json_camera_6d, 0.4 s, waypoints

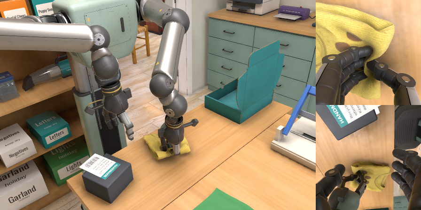R -118 78 922, 14 81 57, -58 -40 71, 80, tips 0 -49 145, 23 48 147, 0 48 147, -23 48 147. L 51 166 1026, -1 70 71, 34 67 -66, 0, tips 0 6 141, 23 -4 143, 0 -12 147, -23 -3 143. Base. Camera 706, -7 -85 -52
{"right": {"position": [-0.118, 0.078, 0.922], "rotation": [-0.802, 0.430, -0.415, -0.581, -0.397, 0.711], "gripper": 0.080, "thumb": [0.000, -0.049, 0.145], "index": [0.023, 0.048, 0.147], "middle": [0.000, 0.048, 0.147], "ring": [-0.023, 0.048, 0.147]}, "left": {"position": [0.051, 0.166, 1.026], "rotation": [0.940, -0.235, 0.247, 0.340, 0.671, -0.658], "gripper": 0.000, "thumb": [0.000, 0.006, 0.141], "index": [0.023, -0.004, 0.143], "middle": [0.000, -0.012, 0.147], "ring": [-0.023, -0.003, 0.143]}, "base": [0.000, 0.000, 0.000]}

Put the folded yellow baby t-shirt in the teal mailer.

{"right": {"position": [-0.118, 0.077, 0.922], "rotation": [-0.802, 0.430, -0.415, -0.581, -0.397, 0.711], "gripper": 0.080, "thumb": [0.000, -0.049, 0.145], "index": [0.023, 0.047, 0.147], "middle": [0.000, 0.048, 0.147], "ring": [-0.023, 0.048, 0.147]}, "left": {"position": [0.050, 0.156, 1.021], "rotation": [0.933, -0.240, 0.269, 0.360, 0.664, -0.655], "gripper": 0.000, "thumb": [0.000, -0.004, 0.136], "index": [0.023, -0.002, 0.142], "middle": [0.000, 0.000, 0.143], "ring": [-0.023, -0.002, 0.142]}, "base": [-0.001, 0.001, 0.001]}
